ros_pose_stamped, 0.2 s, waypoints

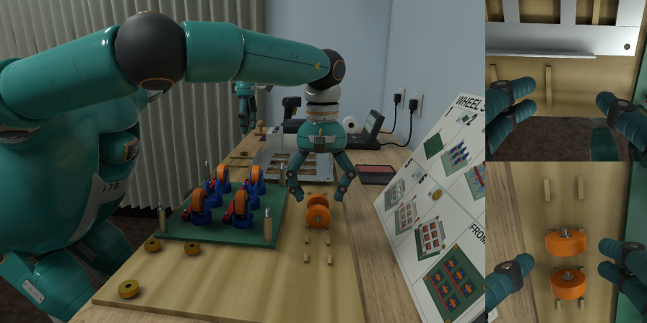R 628 -74 838, -1 1 -100, -100 0 1, 57, tips 0 -37 145, 12 36 146, -12 37 146. L 413 271 906, 1 -1 -100, -2 -100 1, 53, tips 0 36 146, 12 -35 147, -12 -35 147. Base. Camera 614 -671 1083, -22 93 -29, 98 22 -4
right_pose: {position: {x: 0.6278, y: -0.0744, z: 0.8377}, orientation: {x: 0.706, y: -0.708, z: -0.004, w: 0.000}}
right_gripper: {position: 0.0569}
right_thumb: {thumb_x: 0.0000, thumb_y: -0.0375, thumb_z: 0.1452}
right_index: {index_x: 0.0115, index_y: 0.0364, index_z: 0.1464}
right_middle: {middle_x: -0.0115, middle_y: 0.0366, middle_z: 0.1464}
left_pose: {position: {x: 0.4135, y: 0.2713, z: 0.9064}, orientation: {x: 1.000, y: -0.011, z: 0.004, w: 0.003}}
left_gripper: {position: 0.0535}
left_thumb: {thumb_x: 0.0000, thumb_y: 0.0358, thumb_z: 0.1457}
left_index: {index_x: 0.0115, index_y: -0.0347, index_z: 0.1467}
left_middle: {middle_x: -0.0115, middle_y: -0.0349, middle_z: 0.1471}
base: {forward: 0.0000, left: 0.0000, turn_left: 0.000}

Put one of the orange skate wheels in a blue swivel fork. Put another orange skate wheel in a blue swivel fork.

right_pose: {position: {x: 0.6276, y: -0.0742, z: 0.8217}, orientation: {x: 0.702, y: -0.712, z: -0.001, w: 0.000}}
right_thumb: {thumb_x: 0.0000, thumb_y: -0.0369, thumb_z: 0.1452}
right_index: {index_x: 0.0115, index_y: 0.0362, index_z: 0.1464}
right_middle: {middle_x: -0.0115, middle_y: 0.0369, middle_z: 0.1464}
left_pose: {position: {x: 0.4134, y: 0.2707, z: 0.9064}, orientation: {x: 1.000, y: -0.011, z: 0.002, w: 0.002}}
left_gripper: {position: 0.0540}
left_thumb: {thumb_x: 0.0000, thumb_y: 0.0352, thumb_z: 0.1458}
base: {forward: 0.0001, left: -0.0004, turn_left: 0.000}
